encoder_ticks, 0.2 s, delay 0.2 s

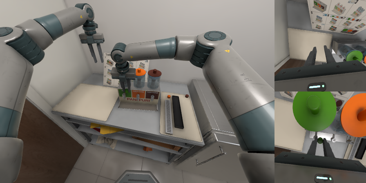R joints 105 4 -99 91 -85 82 -90, 598 91 177, 17 -2 -99, -7 -100 0, 25. L joints 108 28 -94 54 -80 103 -148, 759 299 305, 0 0 -100, 11 -99 0, 34. Torso joints 630. Base. Head 2 42. Camera 140 5 581, 74 3 -67, 4 -100 0
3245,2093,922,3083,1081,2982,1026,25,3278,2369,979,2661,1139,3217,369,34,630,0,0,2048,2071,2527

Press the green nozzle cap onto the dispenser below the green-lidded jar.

3240,2051,925,3037,1078,2984,1017,1,3279,2369,979,2660,1139,3217,369,34,630,0,0,2048,2071,2527
